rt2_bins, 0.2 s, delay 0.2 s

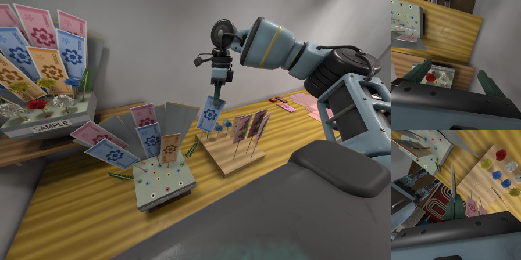R 458 -304 400, -15 12 -98, 78 -60 -19, 0. L 501 359 571, 0 1 -100, 1 100 1, 110. Base. Head -26 41. Camera 87 -36 650, 68 -33 -66, -43 -90 0

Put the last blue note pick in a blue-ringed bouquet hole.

0 129 149 128 131 111 172 255 128 128 128 128 128 128 0 128 128 128 128 128
